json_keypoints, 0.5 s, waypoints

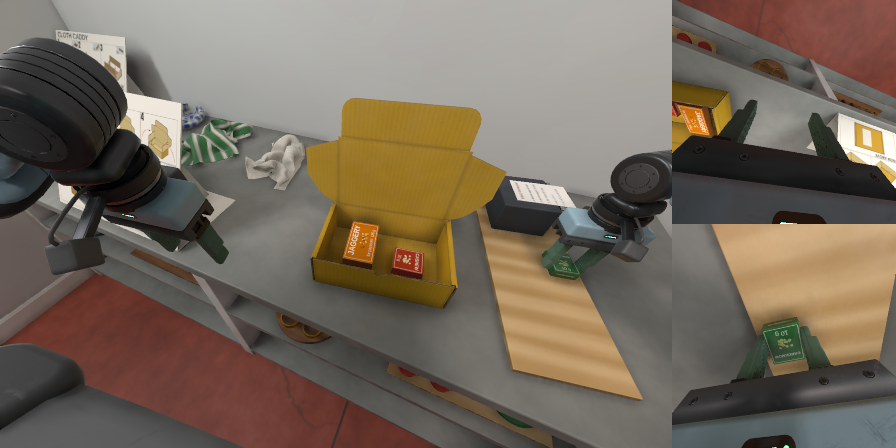R 635 -328 807, 0 1 -100, -3 100 1, 43. L 389 277 943, 18 0 -98, -1 100 0, 70. Base. Camera 220 22 1220, 68 19 -71, 27 -96 0
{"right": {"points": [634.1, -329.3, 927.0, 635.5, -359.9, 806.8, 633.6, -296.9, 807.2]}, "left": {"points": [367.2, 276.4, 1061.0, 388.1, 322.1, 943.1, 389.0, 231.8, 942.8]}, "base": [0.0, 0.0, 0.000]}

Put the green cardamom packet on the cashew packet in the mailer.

{"right": {"points": [633.2, -329.1, 1024.3, 634.6, -354.8, 904.1, 633.0, -301.7, 904.4]}, "left": {"points": [367.4, 276.3, 1061.1, 388.3, 322.0, 943.1, 389.1, 231.6, 942.9]}}
